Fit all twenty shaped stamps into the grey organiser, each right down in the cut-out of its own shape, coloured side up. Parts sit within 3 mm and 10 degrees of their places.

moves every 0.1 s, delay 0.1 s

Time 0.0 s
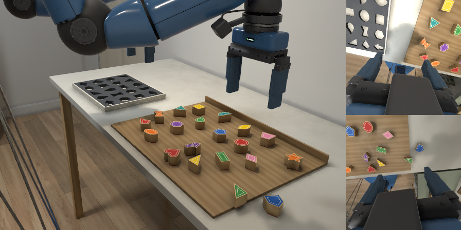C524 R537561404500600500561500421094e461526394 L472569510500600500561500421094e397524486

hold
B502504501
B508513504
B515526508
B521538512
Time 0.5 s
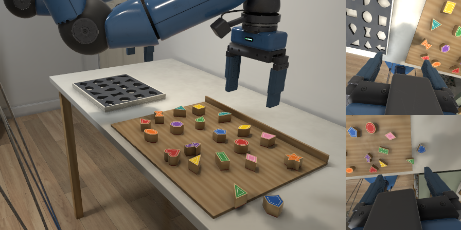C524 R537561408500600501562501422094e461526398 L471569513500600501562501422094e396524489

B525546515
B528550517
B528551517
B525547515
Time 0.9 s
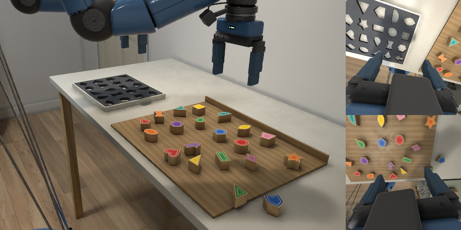C524 R533561441500600500566500425094e458526423 L462570543500600500566500425094e390524511

B521538512
B516528509
B509516505
hold
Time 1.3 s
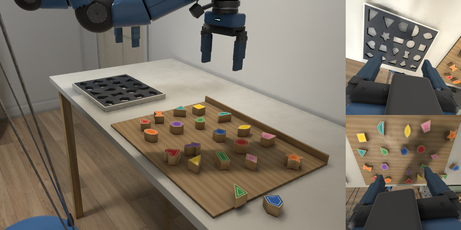C524 R529561464500600499568500427094e455526445 L455570563500600500568500427094e383524531

hold
hold
hold
hold
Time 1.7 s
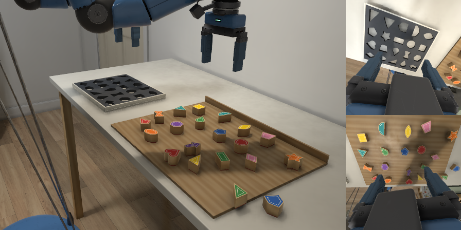C524 R529561462500600500568500427094e454526447 L455569562500600500568500427094e382524532

R499499503
hold
hold
hold
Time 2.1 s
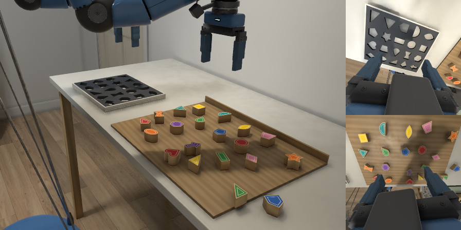C524 R529561464500600500568500427094e454526447 L455570564500600500568500427094e382524533

hold
R500501499 L500501499
R499505501e500506500 L499506501e500506500
R499512501e500513500 L499513501e500513500
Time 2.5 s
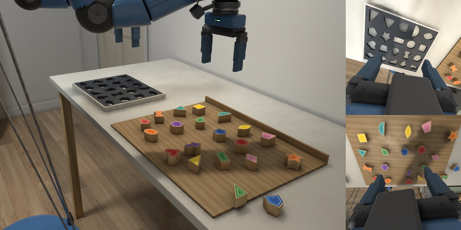C524 R529562463500600500568500427094e454526447 L455570563500600500568500427094e382524532

R500519501e500519500 L500519501e500519500
R501524500e499521500 L501523500e500521500
R500526499e499522500 L500526499e499521500
R499523499e499521500 L500523499e499521500
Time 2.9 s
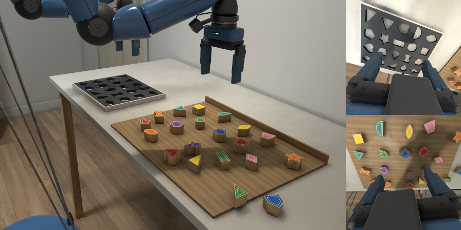C524 R529571463500600500568500427094e454533447 L455579563500600500568500427094e382532533

R499520500e500520500 L499519500e500520500
R500519500e500520500 L499518500e500520500
R500519500e500520500 L499520500e500520500
R500519500e500520500 L500520500e500520500
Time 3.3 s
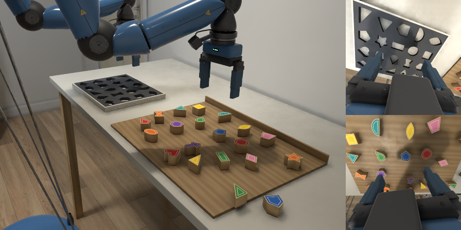C524 R529580463500600500568500427094e454542447 L455589563500600500568500427094e382541532

R500519500e500520500 L500519500e500520500
R500519500e500520500 L500519500e500520500
R500519500e500520500 L500519500e500520500
R500519500e500520500 L500519500e500520500
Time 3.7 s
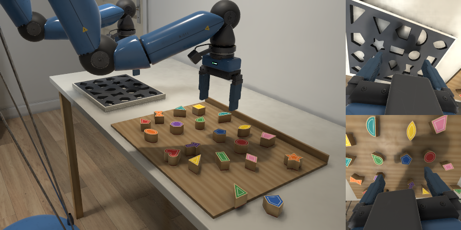C524 R529589463500600500568500427094e454551447 L455598563500600500568500427094e382550532

R499516500e501520500 L500516500e501520500
R499510500e502516500 L500510500e501516500
hold
hold
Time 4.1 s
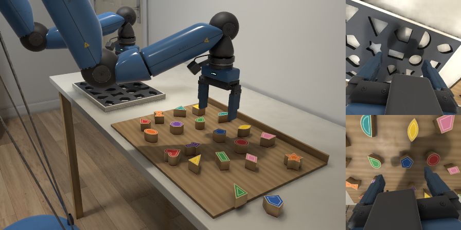C524 R529595463500600500568500427094e454559447 L455604563500600500568500427094e382558533

hold
hold
hold
R496504503500502500462 L496500505500499500500
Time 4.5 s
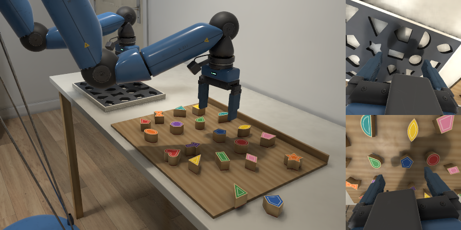C524 R529595463500600500568500427094e454560447 L455603563500600500568500427094e382558533

R491507506500504500500 L492500510500497500500
R480507513500508500500 L488500516500495500500
R469507521500514500500 L483500521500493500500
R456508530500519500500 L478500526500491500500
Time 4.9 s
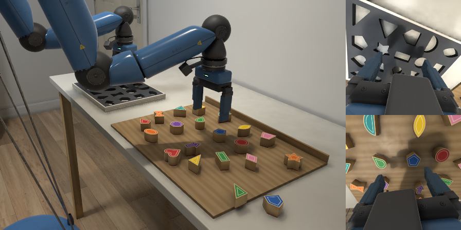C524 R523598467500600500561500421088e450561447 L451603568500600500572500431094e381559534

R448507536500522500500 L474500529500490500500
R447507536500523500500 L470500531500489500500
R450508533501522500500 L467500532500489500500
R459507527501518501500 L464500532500488500500
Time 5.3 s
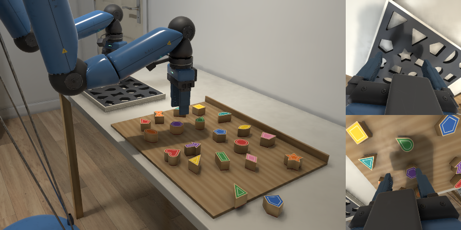C524 R501601482501600499531499405056e435564446 L439604582500600500582500443094e376560536

R469506521501514501500 L460499531501486501500
R480506514501509501500 L457500529501486501500
R489506508501504501500 L455500528500486500500
R496503503500502500500 L452500526500485500500
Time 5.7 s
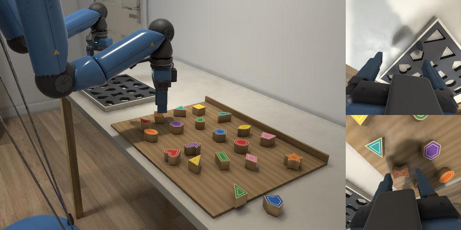C524 R489604490500600500513500401056e428565443 L421603595500600500592500461094e368561538

L451500523500485501500
R500500500 L451500519501485501500
R500500500 L451500516501486501500
L452500513500486501500
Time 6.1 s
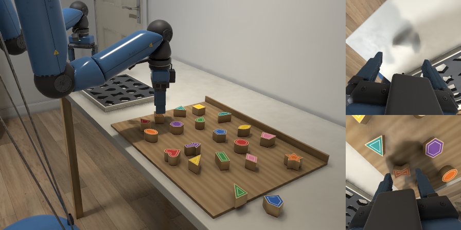C524 R488604491500600500512500401056e427565443 L399603605500600500599500483094e361563537

L454500510500486500500
L456500507500487500500
L459500504500488501500
L463500502500489501500
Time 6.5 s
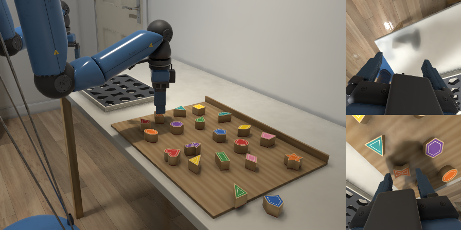C524 R488604491500600500512500401056e427565443 L379603609501600500600499504094e356564535

L466500500500490501500
L471500499500491501500
L476500498501493501500
L482499498501495500500
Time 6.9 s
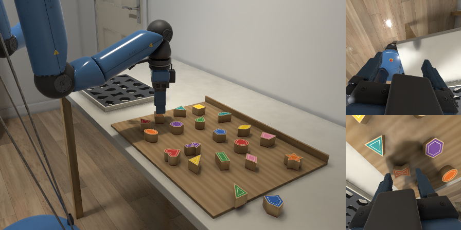C524 R488604491500600500512500401056e427565443 L365604609500600500598500518094e352564533

L488499499500496500500
L494500499
hold
L500500500
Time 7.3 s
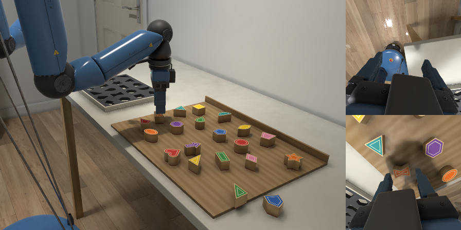C524 R488604491500600500512500401056e427565443 L361603608500600500597500523094e351564531

hold
R500501500
R499505502
R498511504
R499514503
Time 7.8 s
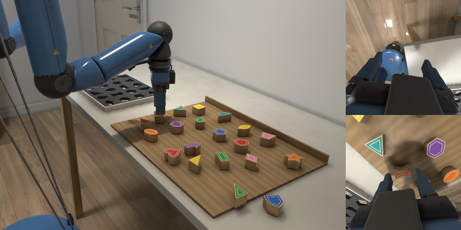C524 R488606492500600500512500401056e427565443 L361603608500600500597500523094e351564531

R499514501501500500491
R500510500
R500506500500500500500
hold
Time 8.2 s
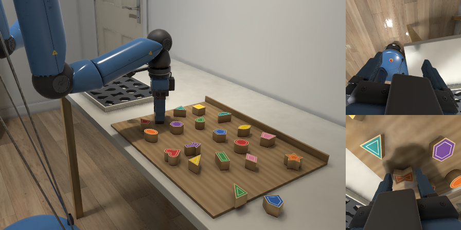C524 R488611492500600500512500401049e426565442 L361603608500600500597500523094e351564531

hold
R500500500500500500492
hold
hold
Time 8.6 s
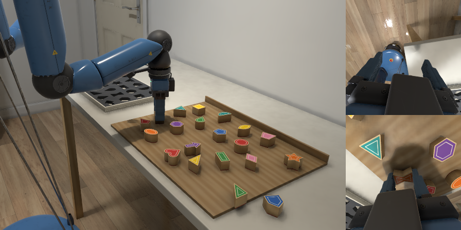C524 R488612492500600500512500401041e426565442 L361603608500600500597500523094e351564531

hold
R500491500
R499482500
R497477504500502500500
R493476509500505500500
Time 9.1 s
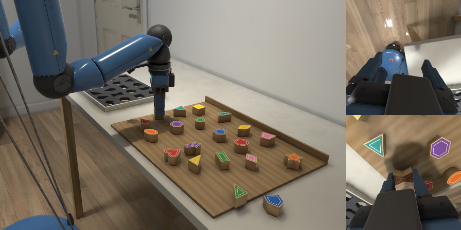C524 R487607492500600500512500401041e427565443 L361603608500600500597500523094e351564531

R485482519500511500500
R476490530500518500500
R467496542500525501500
R461499551500530501500
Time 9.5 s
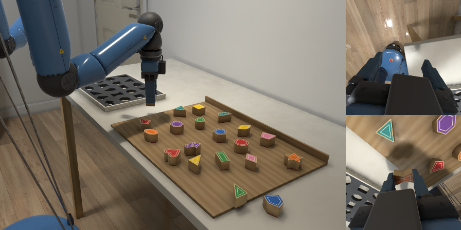C524 R479600503500600500491500400041e428565445 L361603608500600500597500523094e351564531

R458500554500532500500
R457500554501532500500
R459500552501531500500
R462500548501529501500
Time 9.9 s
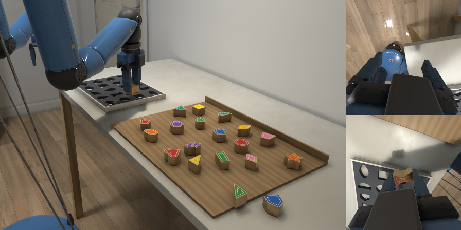C524 R461600526501600499446500416041e430564454 L361603608500600500597500523094e351564531

R468502539501524501500
R476505530501518500500
R485506520501512500500
R491506511501507501500
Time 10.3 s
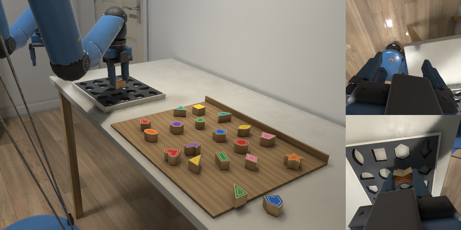C524 R448602542501600500422500438041e430561466 L361603608500600500597500523094e351564531

R495505506501504501500
hold
R500501501
hold
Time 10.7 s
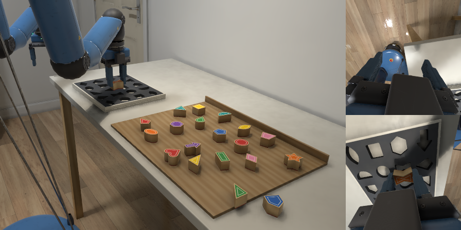C524 R447603544500600500418500442041e430561468 L361603608500600500597500523094e351564531

hold
hold
R500505499
R500511498
R500512499
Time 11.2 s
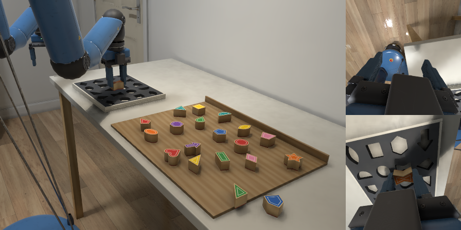C524 R447604544500600500418500442041e430561467 L361603608500600500597500523094e351564531

R500510500
R500509500
R500508500
R500507500
